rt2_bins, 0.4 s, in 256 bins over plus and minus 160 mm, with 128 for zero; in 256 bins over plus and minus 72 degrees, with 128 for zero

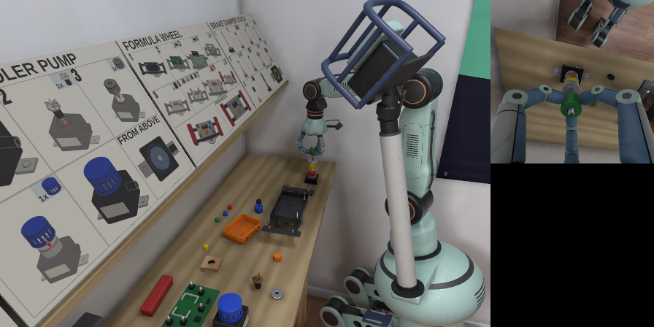R 358 -10 118, 0 1 -100, -6 100 1, 22, tips 0 -21 131, 16 9 130, -16 8 130. Base. Camera -281 1093 691, 60 -67 -43, -76 -65 -4

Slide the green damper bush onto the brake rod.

0 128 127 115 128 128 128 233 128 128 128 129 128 129 128 128 128 128 128 128
